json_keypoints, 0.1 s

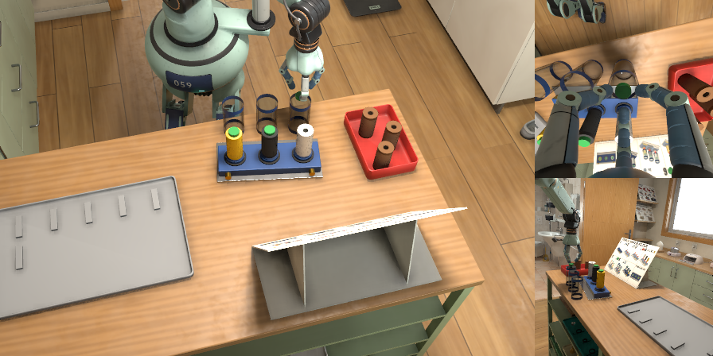R 253 356 156, 0 0 -100, 36 93 0, 37, tips 0 -27 146, 23 14 146, -23 13 146. Base. Camera 1308 361 1276, -56 -5 -83, -10 99 1
{"arm": {"points": [252.9, 356.2, 275.8, 243.0, 328.9, 155.9, 263.8, 382.4, 155.7], "thumb": [0.0, -26.6, 146.4], "index": [23.1, 13.8, 146.4], "middle": [-22.9, 13.5, 146.2]}, "base": [0.0, 0.0, 0.000]}

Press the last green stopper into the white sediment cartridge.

{"arm": {"points": [253.9, 355.1, 274.3, 243.6, 328.3, 154.4, 264.3, 381.6, 154.3], "thumb": [0.0, -26.4, 146.4], "index": [22.9, 13.6, 146.4], "middle": [-23.1, 13.2, 146.1]}, "base": [-0.1, 0.2, 0.000]}
